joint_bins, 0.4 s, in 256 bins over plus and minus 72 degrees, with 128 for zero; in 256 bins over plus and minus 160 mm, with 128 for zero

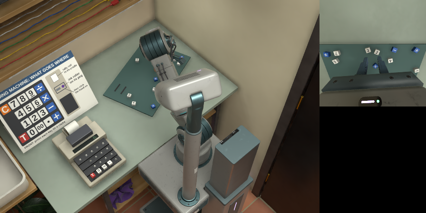R joints -2 34 -35 115 31 40 -79, 466 -197 74, -1 0 -100, -44 90 1, 28. Torso joints 540. Base. Camera -530 623 1674, 45 -35 -82, -65 -76 -3

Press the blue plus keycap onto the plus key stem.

147 148 126 95 134 145 135 65 128 128 128 128
